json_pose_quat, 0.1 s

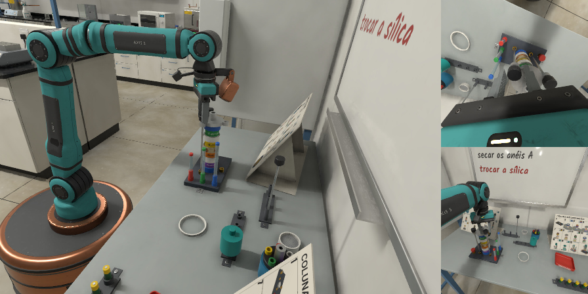R 673 -39 249, 0 0 -100, -47 88 0, 37. Camera 855 -831 588, -12 87 -49, 98 18 7
{"arm": {"position": [0.673, -0.039, 0.249], "rotation": [0.001, -0.241, 0.971, 0.000], "gripper": 0.037}}

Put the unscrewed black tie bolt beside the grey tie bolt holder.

{"arm": {"rotation": [0.040, -0.172, 0.984, 0.001]}}
